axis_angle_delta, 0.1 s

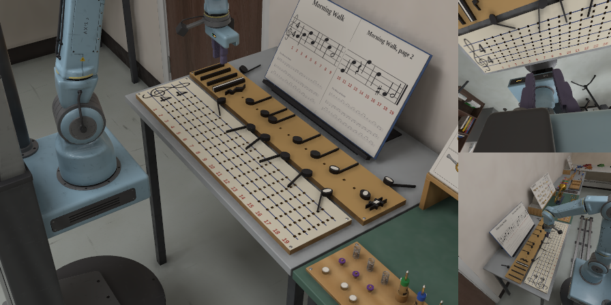R 438 -40 245, 0 0 -100, -3 -100 0, 27. Base. Camera -312 -1283 1038, 42 67 -61, 84 -54 -1

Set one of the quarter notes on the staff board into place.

position: 2.1 3.4 -5.1; rotation: 0.00 0.02 -1.00 1.5
base: 0.0 0.0 0.0
